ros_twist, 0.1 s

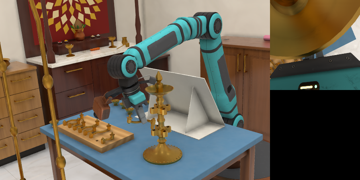R 655 365 168, -29 -4 -96, -10 99 -1, 8. Base. Camera 1002 1486 642, -27 -92 -29, -95 30 -7

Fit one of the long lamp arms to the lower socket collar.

twist: {linear: {x: 0.031, y: 0.002, z: -0.011}, angular: {x: -0.02, y: 0.53, z: -0.09}}
gripper: {position: 0.000}
cmd_vel: {linear: {x: 0.000, y: 0.000}, angular: {z: 0.00}}
